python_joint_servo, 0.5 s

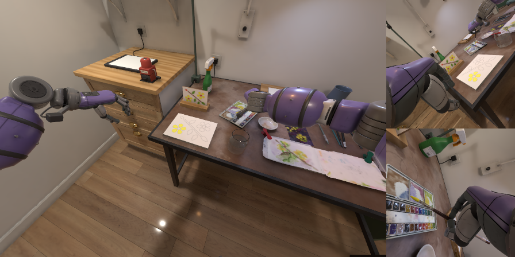R joints 97 61 -88 85 12 -59 55, 626 -479 110, 14 -62 -77, 96 -10 26, 0, tips 17 37 106, 19 54 108, 6 45 63, -10 43 56. L joints 83 38 -39 80 89 -66 -39, 619 131 189, 13 -25 -96, -45 85 -28, 32, tips 15 -23 124, 21 -70 126, 4 -70 125, -13 -71 122. Torso joints 392. Base. Camera 176 -22 522, 66 -19 -72, -28 -96 0
right.servo_j([1.687, 1.065, -1.528, 1.490, 0.210, -1.037, 0.953])
right.gripper.move(0.000)
right.move_thumb(0.017, 0.037, 0.106)
right.move_index(0.019, 0.054, 0.108)
right.move_middle(0.006, 0.045, 0.063)
right.move_ring(-0.010, 0.043, 0.056)
left.servo_j([1.456, 0.655, -0.685, 1.400, 1.552, -1.146, -0.687])
left.gripper.move(0.032)
left.move_thumb(0.015, -0.023, 0.124)
left.move_index(0.021, -0.070, 0.126)
left.move_middle(0.004, -0.070, 0.125)
left.move_ring(-0.013, -0.071, 0.122)
torso.move(0.392)
base.move(0.000, 0.000, 0.000)

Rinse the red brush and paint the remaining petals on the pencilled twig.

right.servo_j([1.693, 0.944, -1.519, 1.636, 0.283, -1.153, 0.926])
right.move_thumb(0.017, 0.048, 0.101)
right.move_index(0.022, 0.041, 0.097)
left.move_thumb(0.015, -0.024, 0.124)
